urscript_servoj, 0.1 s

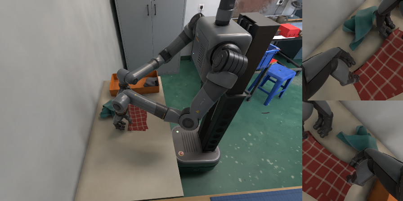R joints 39 15 -47 78 34 -82 40, 560 -2 31, -44 -2 -90, 88 21 -43, 34, tips 17 22 124, 26 72 125, 6 72 124, -15 72 121. L joints 22 17 -21 89 23 -91 24, 551 172 30, -45 -3 -89, -89 6 45, 35, tips 17 -22 123, 26 -72 124, 6 -75 126, -15 -72 121. Torso joints 712. Base. Camera 376 719 780, 2 -70 -71, -100 2 -4
servoj([0.6787, 0.2591, -0.8214, 1.3699, 0.5977, -1.4316, 0.7068]) # right
rq_move(165) # right
set_thumb([0.017, 0.022, 0.124]) # right
set_index([0.026, 0.072, 0.125]) # right
set_middle([0.006, 0.072, 0.124]) # right
set_ring([-0.015, 0.072, 0.121]) # right
servoj([0.3767, 0.2956, -0.3689, 1.5452, 0.3978, -1.5849, 0.4252]) # left
rq_move(162) # left
set_thumb([0.017, -0.022, 0.123]) # left
set_index([0.026, -0.072, 0.124]) # left
set_middle([0.006, -0.075, 0.126]) # left
set_ring([-0.015, -0.072, 0.121]) # left
set_torso([0.712])
set_base([0.000, 0.000, 0.0000])

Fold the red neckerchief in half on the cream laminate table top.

servoj([0.6514, 0.2775, -0.8349, 1.4126, 0.5410, -1.3848, 0.7263]) # right
set_thumb([0.017, 0.021, 0.124]) # right
set_index([0.026, 0.073, 0.125]) # right
set_ring([-0.015, 0.071, 0.121]) # right
servoj([0.3428, 0.3029, -0.3799, 1.5863, 0.3550, -1.5301, 0.4327]) # left
rq_move(165) # left
set_thumb([0.017, -0.021, 0.124]) # left
set_index([0.026, -0.071, 0.124]) # left
set_middle([0.006, -0.072, 0.125]) # left
set_ring([-0.015, -0.071, 0.121]) # left
set_base([0.000, 0.000, -0.0002])
